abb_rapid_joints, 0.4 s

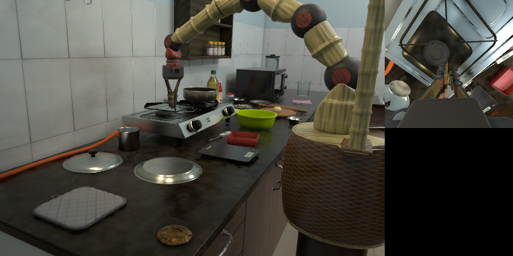R joints 8 38 17 65 0 60 38, 752 -94 168, -1 0 -100, -71 -70 0, 3. Torso joints 256. Base. Camera 6 1172 425, 44 -87 -25, -89 -46 2
MoveAbsJ [7.7,37.8,16.9,65.1,0.4,60.2,37.6], vmax, fine, tool0;
g_MoveTo 2.5;
Set_torso [256.0];
Set_base [0.0,0.0,0.0];

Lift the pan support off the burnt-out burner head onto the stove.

MoveAbsJ [15.4,39.5,16.2,62.9,0.2,61.2,30.3], vmax, fine, tool0;
g_MoveTo 0.0;
Set_base [0.1,0.0,0.0];
